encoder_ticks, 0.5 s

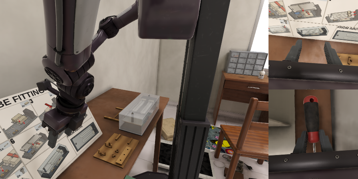R joints 64 11 -115 59 -22 0 -119, 538 43 55, 22 46 -86, 97 -23 12, 27. L joints 69 86 -124 126 -13 -32 -93, 339 289 155, 41 -11 -91, -26 -96 0, 50. Torso joints 917. Base. Camera 73 636 454, 12 -93 -35, -99 -13 2
2775,2172,737,2714,1800,2053,689,27,2838,3024,639,3484,1903,1682,986,50,917,0,0,2048

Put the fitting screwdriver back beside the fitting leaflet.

2746,2113,733,2619,1809,2080,682,18,2837,3023,639,3485,1903,1681,986,50,918,0,0,2048
